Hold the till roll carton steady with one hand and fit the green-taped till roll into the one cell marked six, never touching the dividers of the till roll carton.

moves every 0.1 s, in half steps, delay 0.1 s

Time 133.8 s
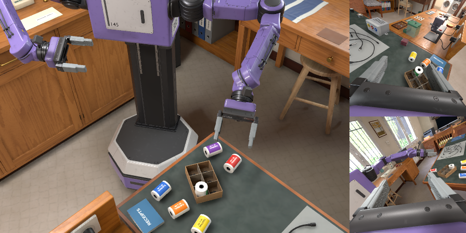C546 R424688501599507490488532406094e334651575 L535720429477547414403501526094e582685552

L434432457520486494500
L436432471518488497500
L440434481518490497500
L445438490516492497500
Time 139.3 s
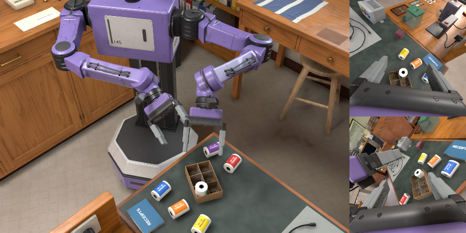C546 R496729446549535420422559479094e394710529 L514723422488564424401500515094e570708529

R500542500e500542500 L500542500e500542500
R500542500e500544500 L500542500e500544500
R500542500e500544500 L500542502e500544498
R500540500e500542500 L500540502e500542500
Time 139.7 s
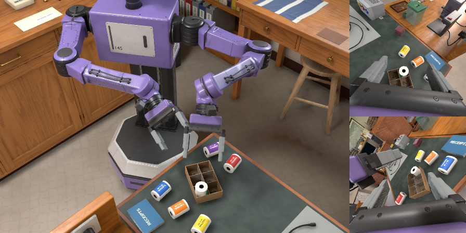C546 R496737446549536420422559479094e394718528 L514731422488564424401500515094e570716529

R500542502e500542500 L500542500e500542500
R500540502e500540500 L500540500e498542498
R500544500e500544500 L500544500e500544498
R500542500e500542500 L498542500e498544498
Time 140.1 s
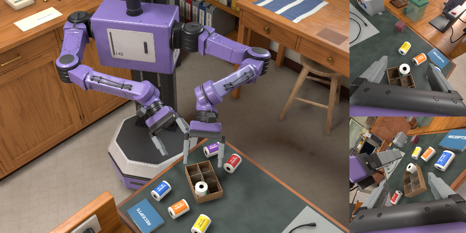C546 R496744446549535420422559479094e394725528 L515738422489564424401500515094e570723529

R500546500e500546500 L498546500e500546500
R500544500e500546500 L500542500e498546498
R498536500e500544500 L500536500e498546498
R500524500 L500524500e498534496
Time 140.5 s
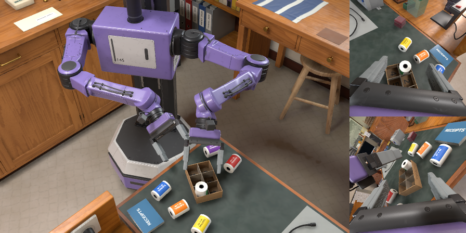C546 R496752446549535420422559479094e394733528 L514746422489564424401500515094e570731529

hold
hold
L500502502
hold
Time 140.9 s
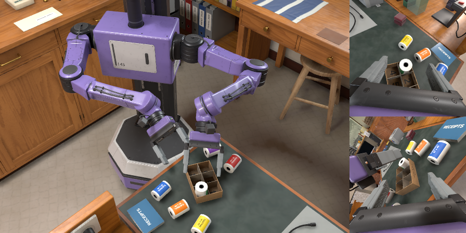C546 R496754446549535420422559479094e394735529 L514748422488564424401500515094e570734529

hold
hold
R502504496500500500486
R507512489500500500460
R514522477500500500460
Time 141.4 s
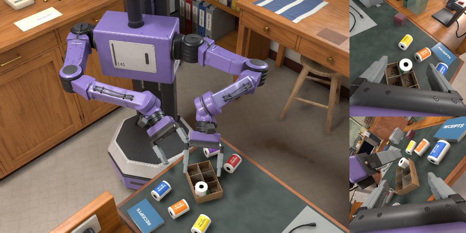C546 R496755446549535420422559479074e395735529 L514748422488564424401500515094e570734529

R519530466500500500461
R521532464
R518530469500500500496
R514524475
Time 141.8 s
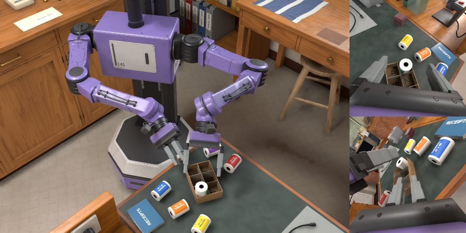C546 R499760440549536420422559479017e403739529 L514748422489564424401500515094e570734529

R510520479
R511516485
R509514487
R505508492
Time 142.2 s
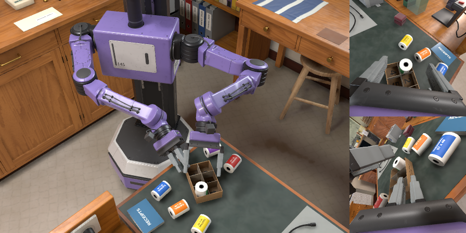C546 R502763437549536420422559479017e408741530 L514748422489564424401500515094e570734529

R502504496498500500497
hold
R500500500500500500500
hold
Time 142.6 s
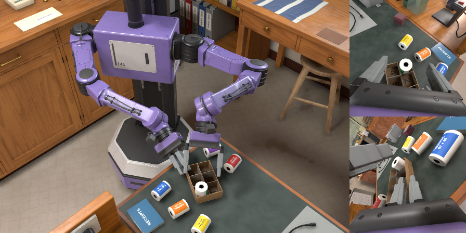C546 R502764436549535420422559478014e408741531 L514748422488564424401500515094e570734529

hold
hold
R500502502500500500496
hold
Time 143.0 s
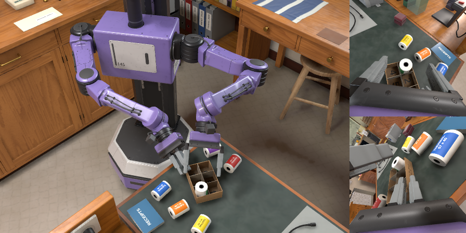C546 R502764436549536420422559479012e409741531 L514748422488564424401500515094e570734529

R500504500
R500504500
hold
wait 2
R500502500500500500503
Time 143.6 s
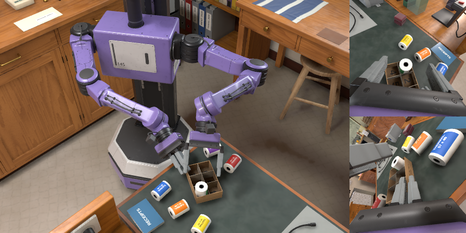C546 R502764436549535420422559479009e409741531 L514748422488564424401500515094e570734529

R500502500500500500503
R500502500500500500496
hold
hold
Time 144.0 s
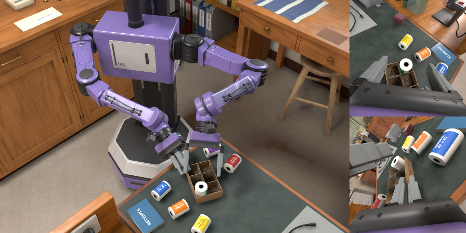C546 R502764436549535420422559479008e409741531 L514748422488564424401500515094e570734529

hold
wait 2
R500504500500500502500
R500504500498500504500
R502504502498500506500
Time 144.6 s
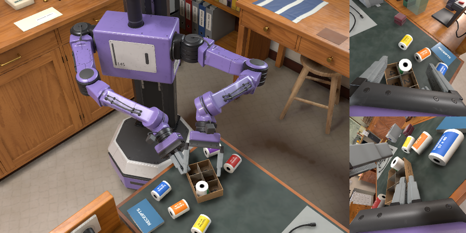C546 R502764436549535420422558478008e409741531 L514748422489564424401500515094e570734529

R502504502499500508500
hold
R502504500500500506500
R502504500500500504500
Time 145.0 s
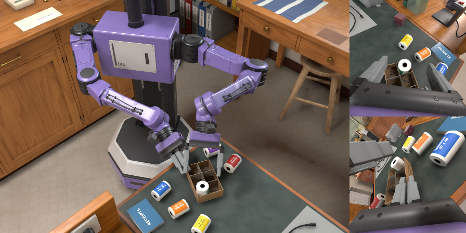C546 R503764436547536419420555478008e410740531 L514748422489564424401500515094e570734529

hold
hold
L502510494502500500489
L501522490502500500463
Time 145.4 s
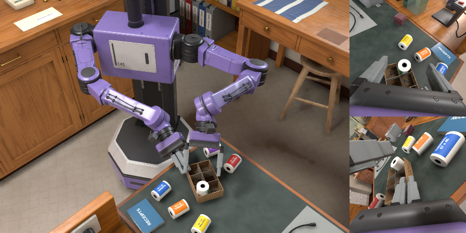C546 R503764436547536419419554478008e410740531 L514748422488564424401500515093e570734529

L501538482
L500550478
L500550478500500500497
R500504500 L500540480
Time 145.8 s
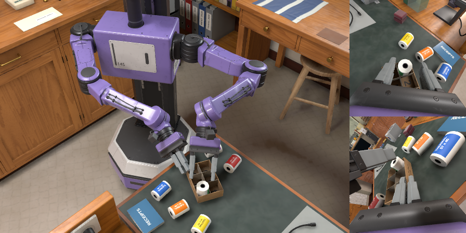C546 R503764436547536419419554478008e410740531 L515755419489565425401500515054e569735527

L499530484
L499524488
hold
hold
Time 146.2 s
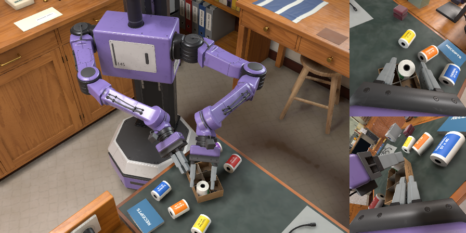C546 R503764436547536419419554478008e410740531 L514760416489565424401500515054e568736526

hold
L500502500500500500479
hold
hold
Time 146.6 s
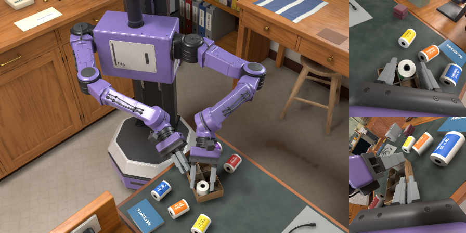C546 R503764436547536419419554478008e410740531 L514760416489564424401500515039e568736526

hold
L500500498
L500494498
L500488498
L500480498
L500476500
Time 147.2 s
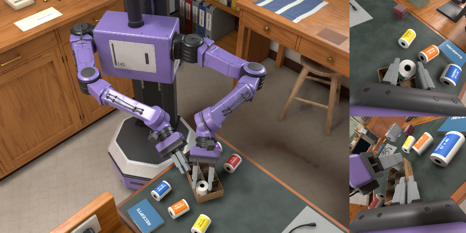C546 R503764436547536419419554477008e410740531 L514759416489565424401500515039e568736526

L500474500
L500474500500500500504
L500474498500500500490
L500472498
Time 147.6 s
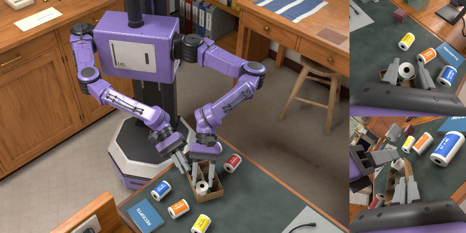C546 R503764436547536419419554477008e410740531 L514755416488564424401500515033e567735526

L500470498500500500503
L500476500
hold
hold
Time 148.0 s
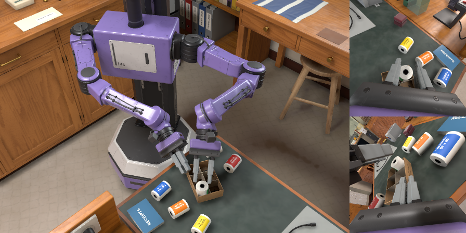C546 R503764436547536419419554477008e410740531 L514750416488564424401500515033e567733525

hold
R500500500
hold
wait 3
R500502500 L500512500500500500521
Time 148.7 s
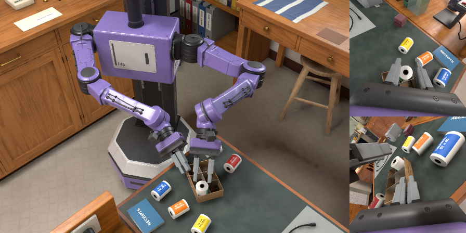C546 R503764436547537420419554478008e410740531 L514750416488564424401500515033e567733525

L500524500
L498542500
R500504500 L498550500
L498548500
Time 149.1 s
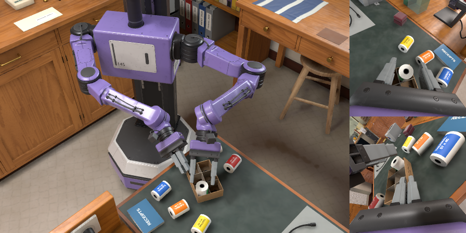C546 R503764436547537420419554478008e410740531 L514754416488564424401500515054e567735526

L500536500
L500520500
hold
hold
